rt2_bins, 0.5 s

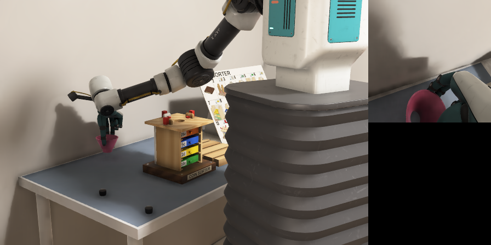R 248 -697 72, 0 0 -100, -54 -84 0, 68, tips 15 4 124, 24 86 125, 7 87 125, -10 41 58, -22 41 53. Base. Camera 746 786 516, -46 -85 -24, -88 48 -1

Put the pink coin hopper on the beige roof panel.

0 145 143 152 149 129 174 114 128 128 128 128 128 128 128 128 128 128 129 127 128 128 128 128 128 128
